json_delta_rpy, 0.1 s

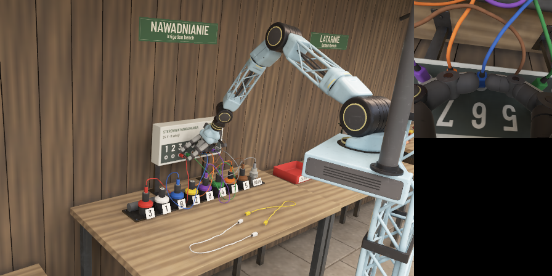R 880 -243 224, 47 -11 -88, 17 98 -3, 7, tips 0 -17 158, 30 127 155, 0 13 160, -30 126 155. Camera -218 1374 868, 53 -80 -28, -82 -57 8

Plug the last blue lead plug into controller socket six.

{"arm": {"position": {"x": 2.0, "y": -0.9, "z": 0.2}, "grip": 0.00}}
